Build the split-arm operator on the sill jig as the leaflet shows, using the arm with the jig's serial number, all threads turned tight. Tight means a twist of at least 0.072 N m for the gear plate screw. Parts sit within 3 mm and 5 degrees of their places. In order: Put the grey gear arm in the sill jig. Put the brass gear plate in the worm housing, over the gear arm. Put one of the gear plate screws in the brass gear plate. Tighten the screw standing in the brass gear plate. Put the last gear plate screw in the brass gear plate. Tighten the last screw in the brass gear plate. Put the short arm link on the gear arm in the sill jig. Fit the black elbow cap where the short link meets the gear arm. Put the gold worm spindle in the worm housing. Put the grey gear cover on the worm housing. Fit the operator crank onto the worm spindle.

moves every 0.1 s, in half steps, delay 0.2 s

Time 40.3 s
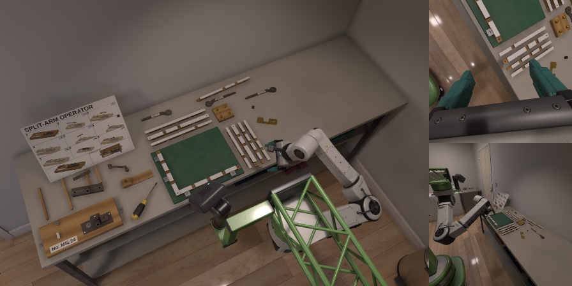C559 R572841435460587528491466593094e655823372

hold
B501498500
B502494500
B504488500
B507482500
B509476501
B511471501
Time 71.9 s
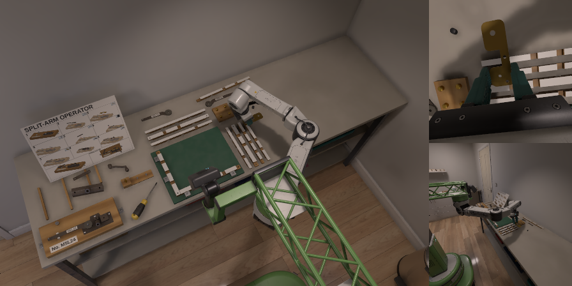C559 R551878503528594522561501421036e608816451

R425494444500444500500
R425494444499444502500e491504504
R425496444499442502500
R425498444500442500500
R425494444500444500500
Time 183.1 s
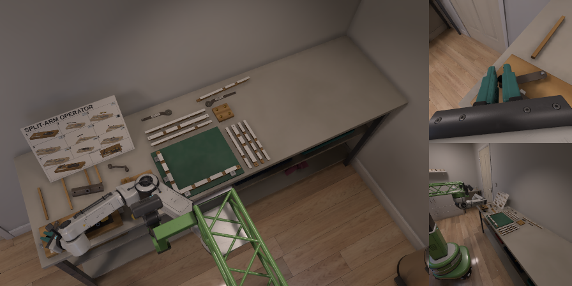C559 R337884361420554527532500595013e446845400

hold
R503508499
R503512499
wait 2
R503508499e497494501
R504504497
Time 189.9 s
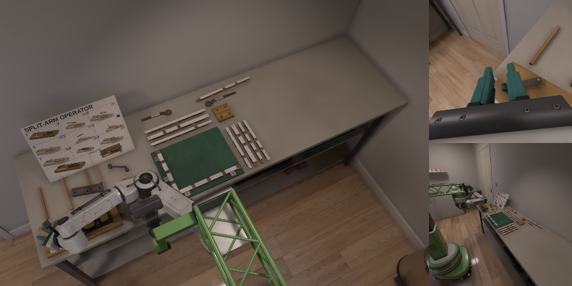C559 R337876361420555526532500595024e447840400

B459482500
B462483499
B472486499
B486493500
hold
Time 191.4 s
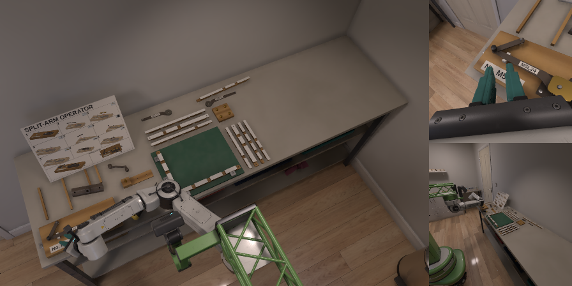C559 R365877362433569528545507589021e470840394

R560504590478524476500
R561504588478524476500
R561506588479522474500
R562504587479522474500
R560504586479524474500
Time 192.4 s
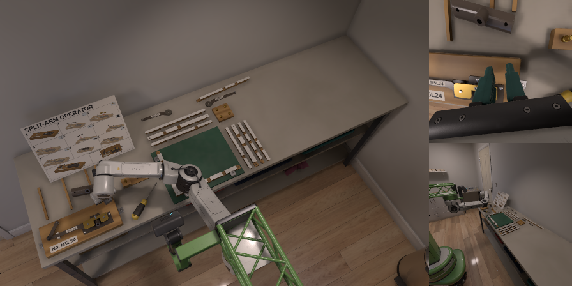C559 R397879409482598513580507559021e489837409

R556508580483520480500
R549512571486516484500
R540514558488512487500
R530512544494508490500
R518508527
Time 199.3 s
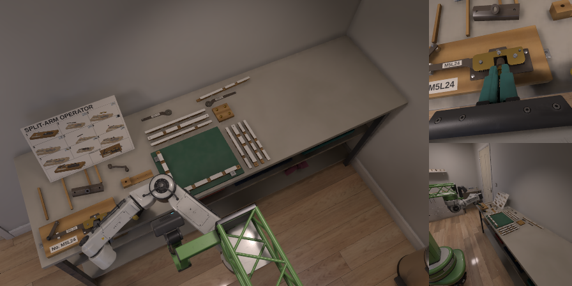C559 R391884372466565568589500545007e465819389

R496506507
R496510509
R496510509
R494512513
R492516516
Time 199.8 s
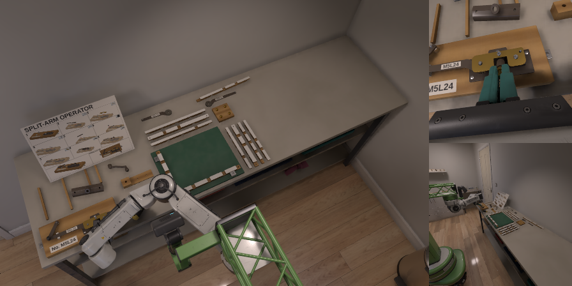C559 R390885373466565568589500545007e465820389

R491518518
R489520521
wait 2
R492516516
R494512513
R496508509
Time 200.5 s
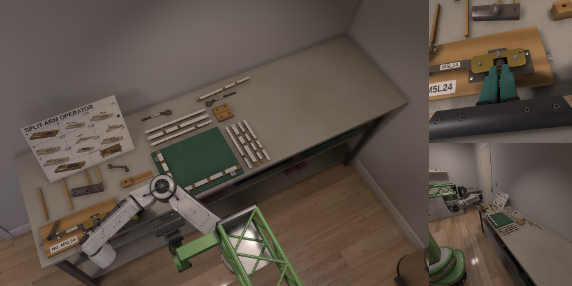C559 R390885374466565568589500545007e465820389

R497504505
R500500500
R501498498
R502496496
hold
hold
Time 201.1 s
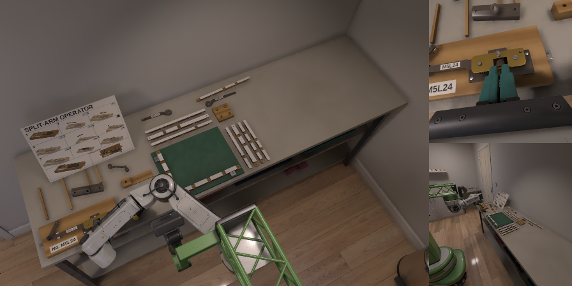C559 R390885374466565568589500545007e465820390

R501498498
R501498498500500500510
R501498498500500500508
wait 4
R501498498
R506488487
R512474477
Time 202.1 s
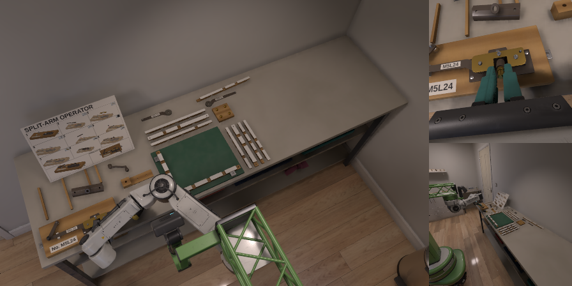C559 R390885373466565568589500545015e465820389

R512454475
R509440482
R505442489
R504456496
R504476497
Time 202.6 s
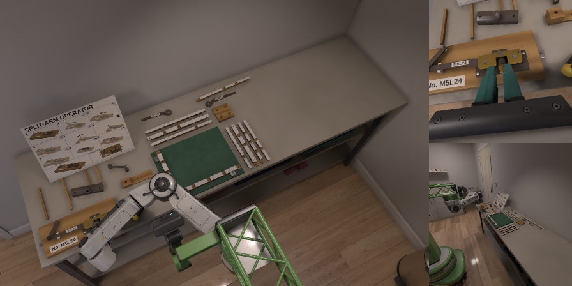C559 R393872368466565568589500545015e466813389

hold
hold
hold
R488502523502504501525
R476506548502508501500
R466512573500512500500
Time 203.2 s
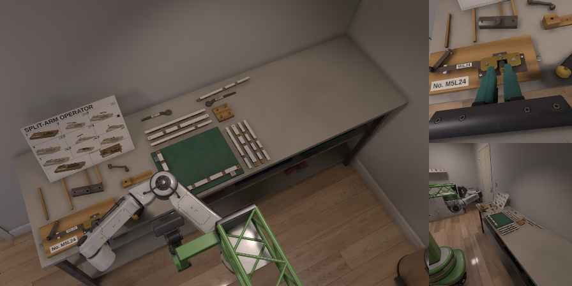C559 R393871368466565568589500545015e466812389

R460514585500514500500
R456516592500516500500
R456516592500516500500
R456516592502516501500
R457520590502514501500
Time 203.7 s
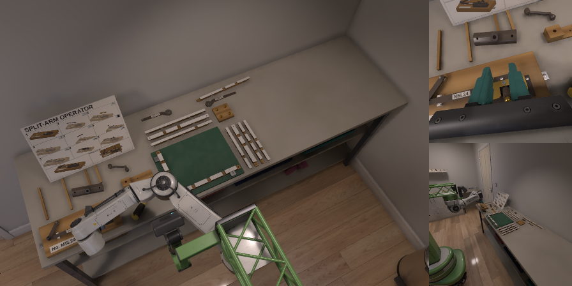C559 R383874389475565572594500533038e466816389

R460524581501510503500
R464528572499506502500
R470528556500504500500
R477524542
R487514522
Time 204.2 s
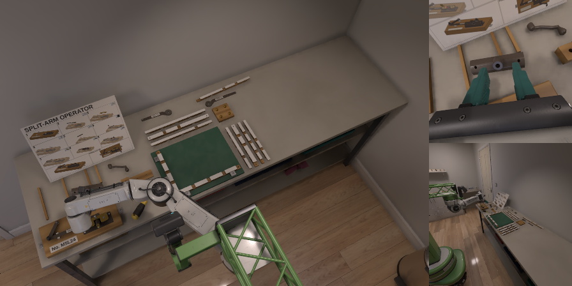C559 R372881412483565574597499523040e461824385

hold
hold
R500498500
R500502500
R499522497
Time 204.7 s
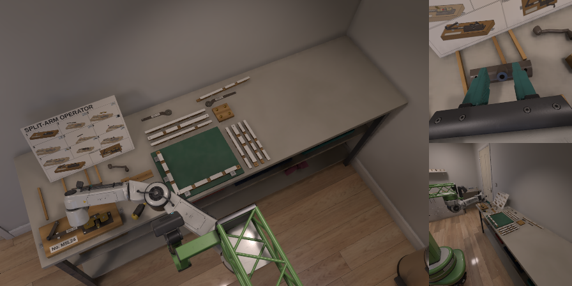C559 R370883415483564575597500523040e460826383

R498542495
R497544501
R496532512
R496524518
R496520518499500502500
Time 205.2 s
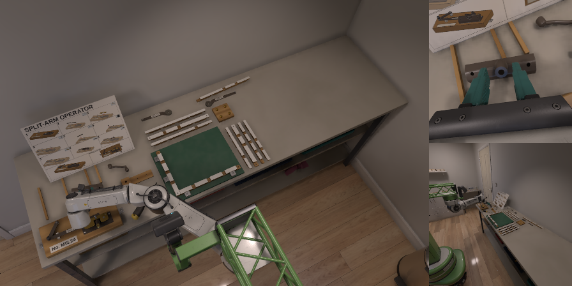C559 R370892417483564575597500523040e459831382

R498512513
hold
hold
hold
R500498500500500500460
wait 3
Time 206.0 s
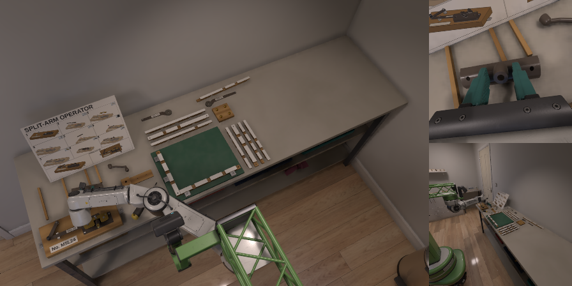C559 R369894419482564574597500523040e459832381

hold
hold
hold
hold
R500484500
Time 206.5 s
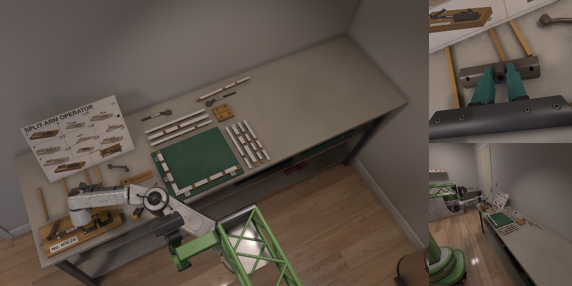C559 R369894419482564574597500523023e459832381

R500458500
R500430500
R501414498
R505406489
R512410475500498500500
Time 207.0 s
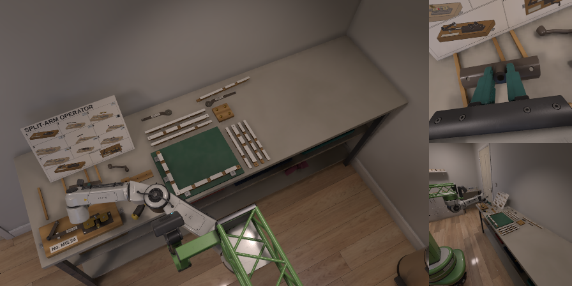C559 R369882419482564574597500523023e460825383

R524432452502494501500
R535466426500490500500
R543492410501488498500
R546504402501488498500
R547506401500488500500
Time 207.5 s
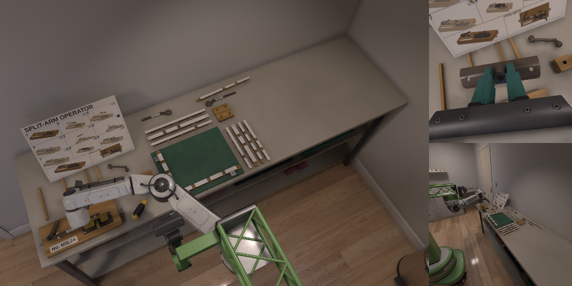C559 R376868404477564573596500529023e466814389

R546508402498490499500
R546508402498490499500
R545508400500488500500
R542516407500488500500
R535530421500490500500
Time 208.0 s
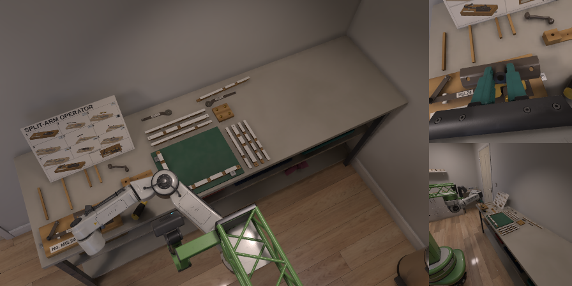C559 R388869378469564570592501540023e467811390

R523542449500492500500
R509548482
R499540502
R497520505
hold
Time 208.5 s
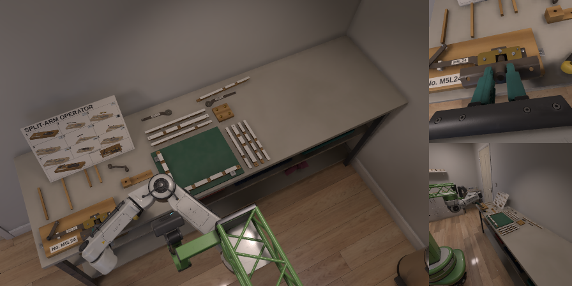C559 R393879368465564569589500545023e464816388

R500500500
hold
hold
R496506507
R492514516
R491514518
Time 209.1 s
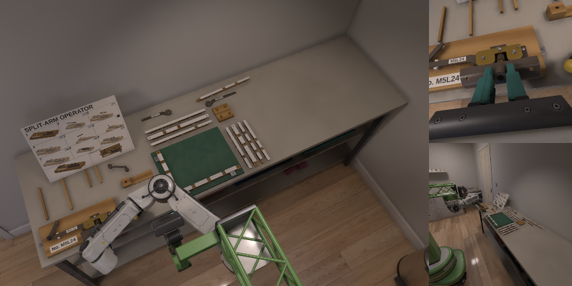C559 R393880368465564569589501545023e464817388

R494510513
R494512513
R493514514
R494514517
R493512514
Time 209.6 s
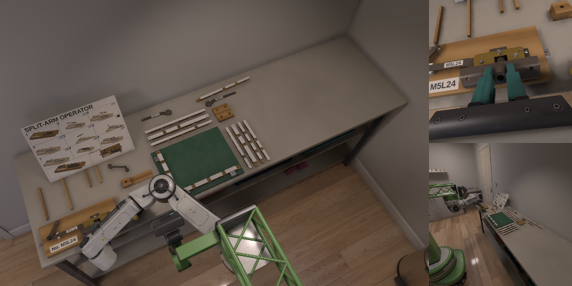C559 R391884372465564569589500545023e465820389

R496508509
hold
hold
R498502504
R496506507
R496508509
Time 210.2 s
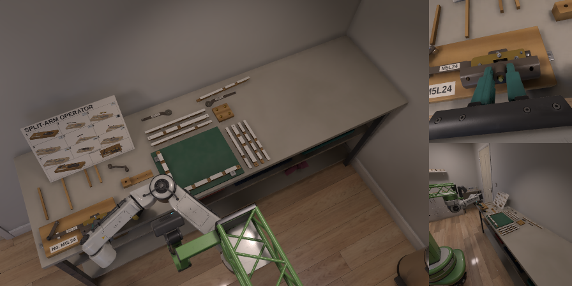C559 R390886374465564569589501545023e465821390

R496508509
R493512514
R491516518
R489520521
R488522521
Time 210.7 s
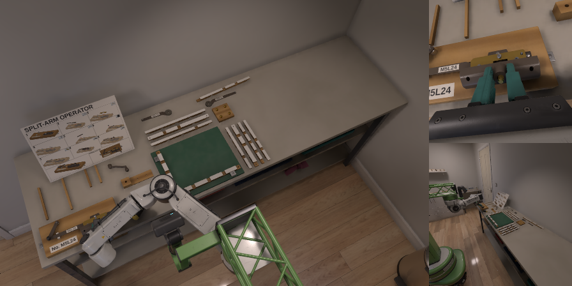C559 R389887375465564569589500545023e465821390

R487522522
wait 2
R491518518
R493514514
R494510508
R496506504
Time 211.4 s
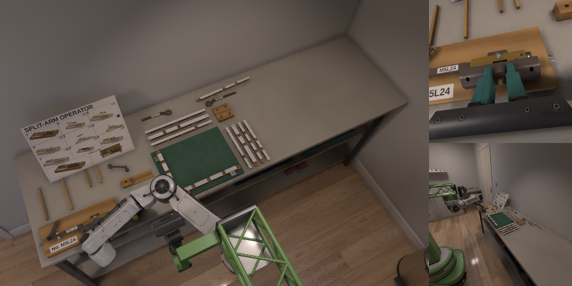C559 R389887376466564569589500545023e465822390

R497500501
R501498498
R501496498
hold
hold
R501498498
R498498499500498500511
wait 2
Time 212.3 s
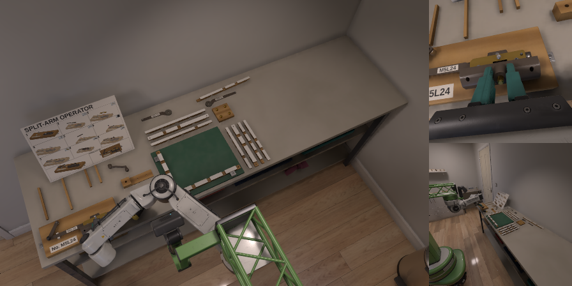C559 R389887376466564569589500545023e465821390

hold
hold
R502502501500500500500
R504498497
R506488487
R512472477
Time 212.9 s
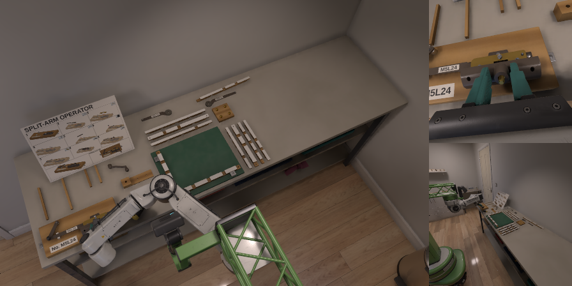C559 R389887375465564568589500545034e465821390

R512454475
R510440480
R506444487
R503458495
R501476498
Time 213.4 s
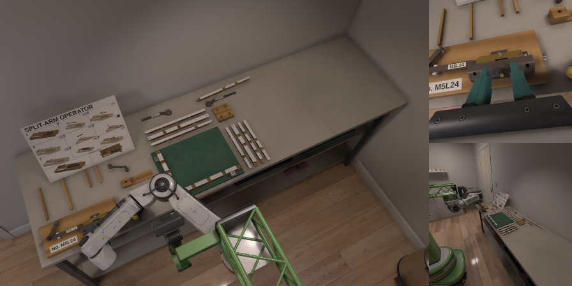C559 R392875370465564568589500545034e466815389

hold
hold
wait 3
R502502501
hold
R500500500
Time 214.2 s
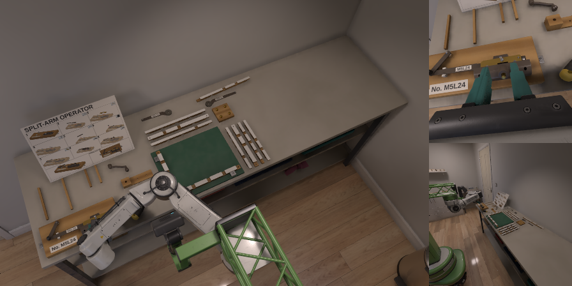C559 R392872370465564568589500545034e466813389

hold
hold
R505504522492490494484
R509510549485478486500
R514516574478468480500
R516520584474460476500
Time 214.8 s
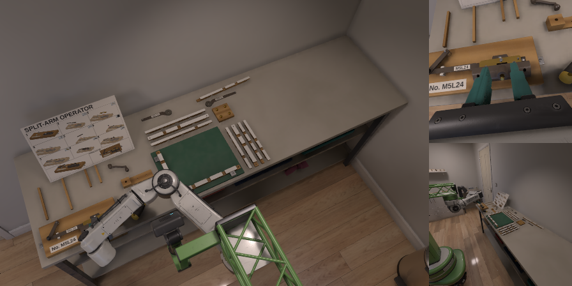C559 R393874375464569562586498552034e471813395

R520520595474456476500
R520518599478454478500
R520516599485452481500
R520516599492452485500
R517514600498452490500
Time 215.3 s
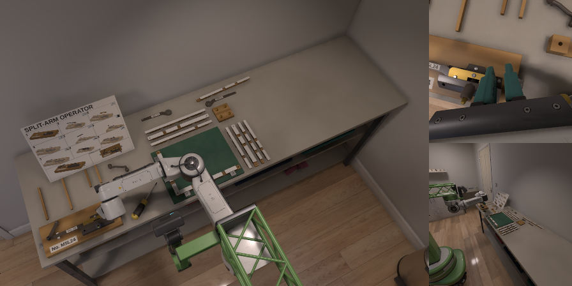C559 R397879399462587532559496581018e495818412

R516514602502454496500
R516514602504454504500
R516514602507452513500
R514512603510452521500
R513510600510454525500
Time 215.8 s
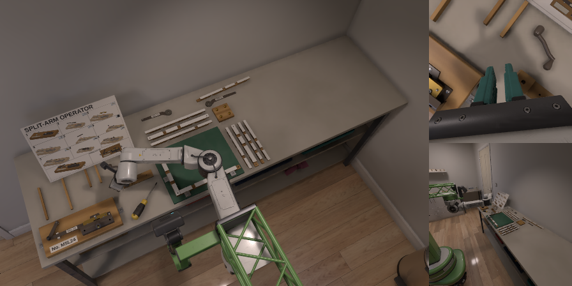C559 R402883426452587515520494598018e512828419

R511508595510456529500
R509506589510460534500
R509506576509466531500
R508506560506472523500
R504502533504482515500
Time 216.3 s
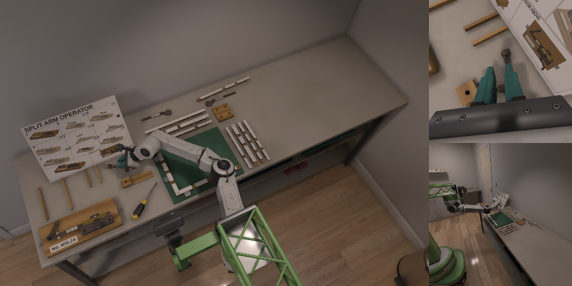C559 R405885451429570499486487598018e522849419

hold
hold
hold
R479510492503500499500
R457518483
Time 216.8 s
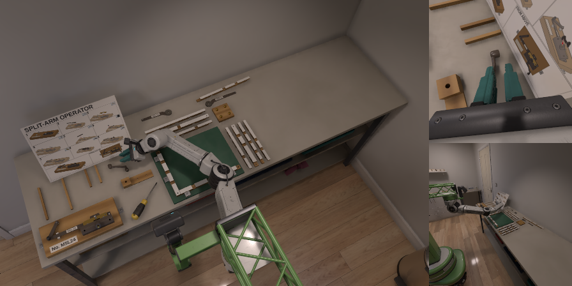C559 R405885455424565494479484596018e521853417

R442524473503502499500
R445526475
R462528483
R479530492
R495528497502500501500
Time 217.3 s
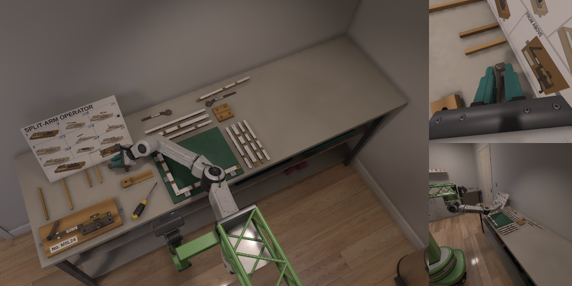C559 R393892450425566496480483596018e511854414

R499526497
R501516498
hold
hold
hold
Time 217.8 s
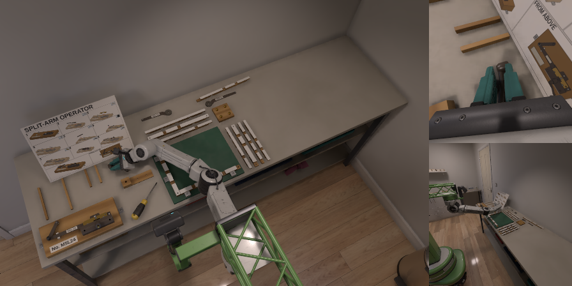C559 R392897449425566497480482596018e510857413

hold
R500498500
hold
R500498500
hold
hold
R500498500500500500482
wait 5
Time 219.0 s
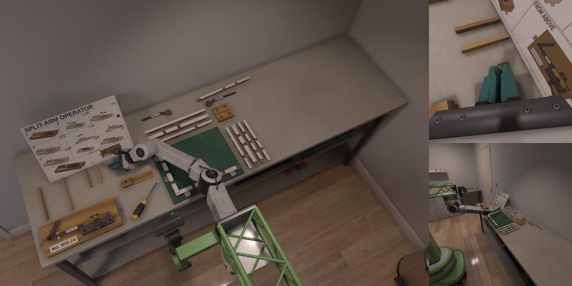C559 R392897450425566497480482596008e510857413

R500486500
R500460500
R500430500
R503412499
R503408486496500498500
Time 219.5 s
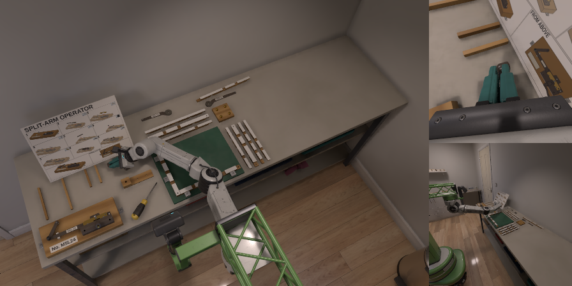C559 R392889450425566497480482596008e510853415

R504412466496498496500
R502434438490496493500
R505462413487496489500
R505484395484496488500
R507492387484496488500
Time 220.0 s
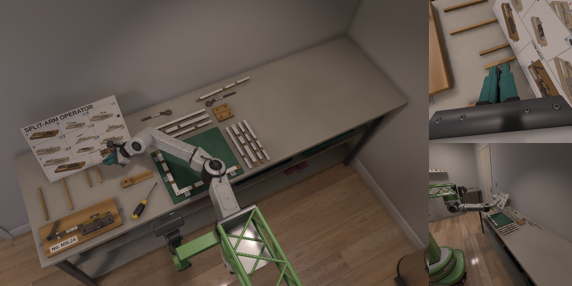C559 R393870438428569491478489597008e513841418

R507494387482496487500
R507496387482496487500
R506494389482496487500
R506494389484496488500
R506494389484496488500
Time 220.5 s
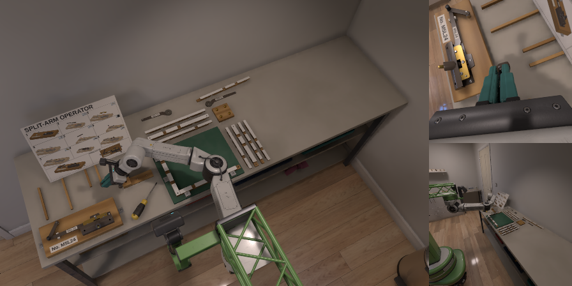C559 R395869405438575477474508596008e513837419

R507494387482496487500
R509492388482496487500
R508492390484496488500
R506502398484496488500
R503518410486496488500
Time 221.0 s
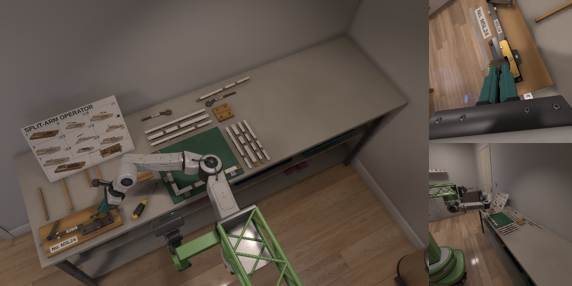C559 R397867376448577464473525593008e507834418

R499532439488496492500
R495544478
R495538502498500499500
hold
R500502500
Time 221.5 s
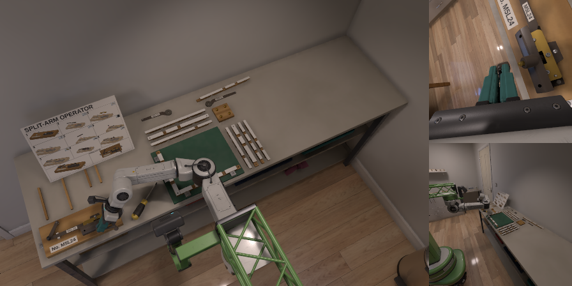C559 R396876366452577458473533590008e502839415

hold
hold
R496506507
R493512514501500498500
R492514516
R494510513
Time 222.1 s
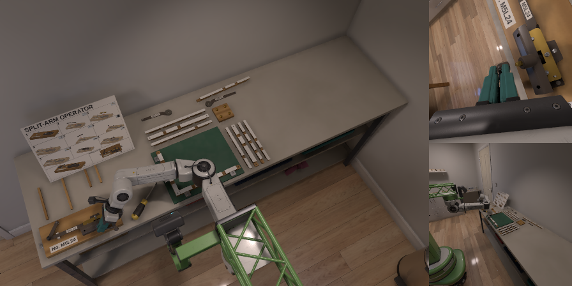C559 R395877367453577458473533591008e502840415

R496510513
R496510512
hold
hold
R500500500502500501500
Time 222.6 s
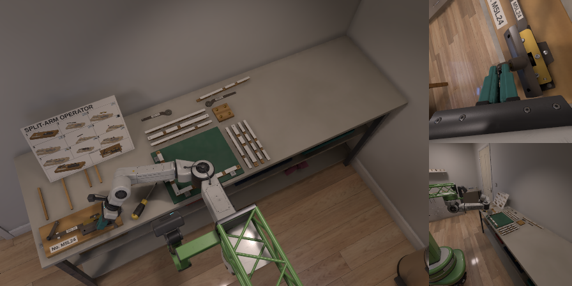C559 R394880371453578458473533591008e502841414

hold
hold
R498502504
R496506507
R496508509
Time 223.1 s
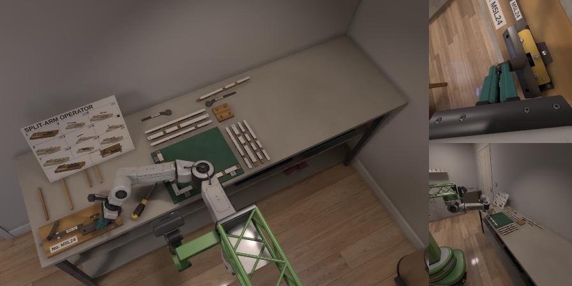C559 R394880371453578458473533591008e502841414

R494512513
R493514514
R491516518
hold
R490516515
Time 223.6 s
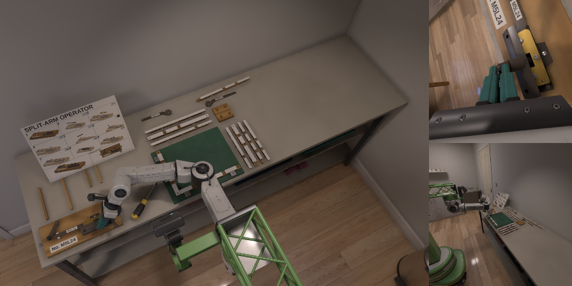C559 R394881371454577456472534590008e501843414

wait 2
R494512513
R496508507
R498502504
R500500500
R500498500
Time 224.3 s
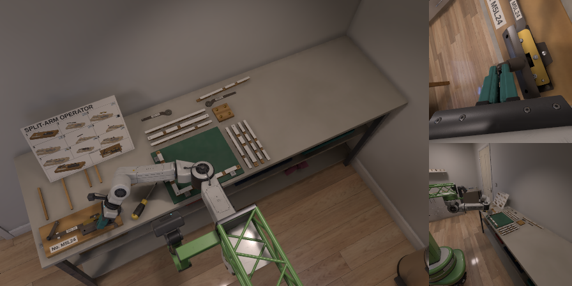C559 R394881371453577457473534590008e501842414

R500498500
hold
hold
R498502504
R496506507
R495508511
